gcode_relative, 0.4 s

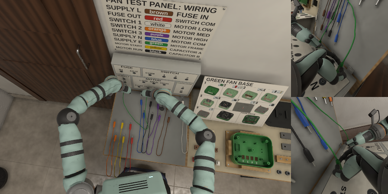R 666 44 54, 50 0 -87, 0 100 0, 1, tips 15 29 91, 15 47 92, 5 38 53. L 665 187 51, 38 32 -87, 0 94 35, 1, tips 15 -29 90, 17 -48 91, 5 -38 52. Base. Camera 223 -11 1146, 35 5 -93, 14 -99 0

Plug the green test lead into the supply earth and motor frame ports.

T1 G91 G1 X6.9 Y0.9 Z0.6 A0.0 B0.1 C0.1 S0.3
T1 M100 (thumb) 0.9 5.7 -4.6
T1 M100 (index) 0.8 -4.2 -4.2
T2 G91 G1 X7.8 Y-1.1 Z-3.1 A0.0 B0.0 C0.0 S0.0
T2 M100 (thumb) 0.7 -4.2 -2.2
T2 M100 (index) 0.1 3.6 -2.7
